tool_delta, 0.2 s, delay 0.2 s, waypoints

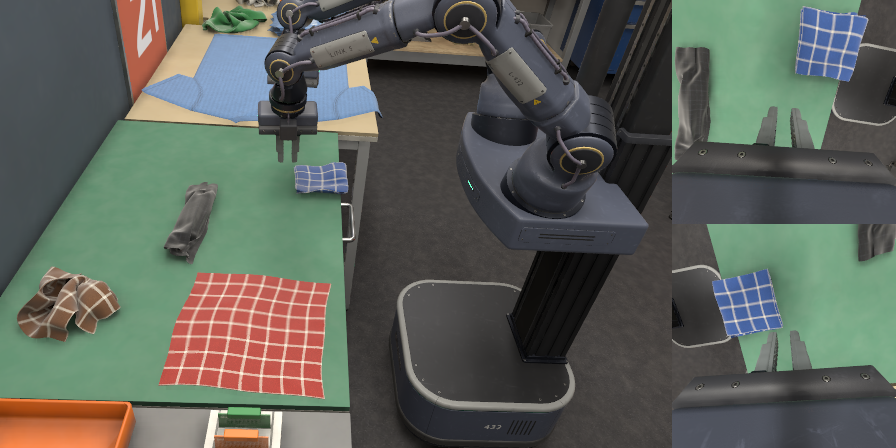R -60 561 1118, 0 98 -21, -100 2 7, 16. L -57 561 942, 0 98 21, 100 -2 10, 17. Base. Camera 1443, 5 61 79, 100 -7 0

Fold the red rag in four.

R501500500500500500500 L499499501499500500500 B536585500
